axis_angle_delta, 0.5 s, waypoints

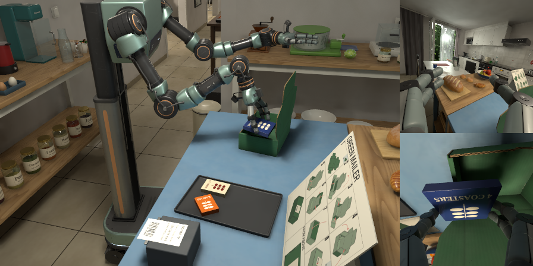R 579 -290 125, 37 -15 -92, 37 93 0, 94, tips 0 -60 145, 12 53 146, -12 50 147. L 788 75 347, 68 -72 10, -73 -68 9, 85, tips 0 52 146, 12 -50 147, -12 -51 147. Base. Camera 475 -1480 734, -10 87 -48, 100 10 -3

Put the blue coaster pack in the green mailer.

right position: 3.5 6.1 -1.2; rotation: -0.18 -0.77 -0.61 0.8; gripper: 7.6; thumb: 0.0 1.1 0.1; index: 0.0 -1.2 0.0; middle: 0.0 -0.6 0.0
left position: 0.0 0.1 0.0; gripper: 8.6; thumb: 0.0 0.0 0.0; index: 0.0 0.0 0.0; middle: 0.0 -0.1 0.1
base: 0.0 0.0 0.0
